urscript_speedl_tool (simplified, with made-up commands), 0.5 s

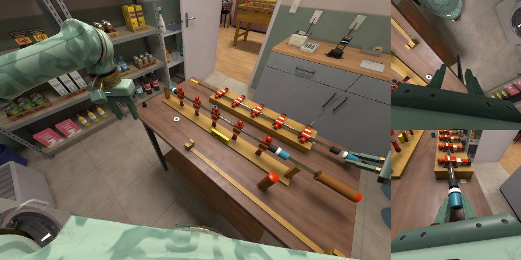R 618 470 243, -52 51 69, 65 -29 70, 27. L -232 310 322, 0 100 -1, -100 0 4, 45. Base. Head 7 50. Camera 521, 0 77 64, 100 0 0

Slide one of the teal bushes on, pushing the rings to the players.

right: speedl(in_tool([0.051, -0.001, 0.081, 0.00, 0.00, 0.00]), a=5)
right: rq_move(216)
left: speedl(in_tool([0.001, -0.001, 0.000, 0.00, 0.00, 0.00]), a=5)
left: rq_move(150)
set_base([0.000, 0.000, -0.002])
set_head([0.00, 0.00])
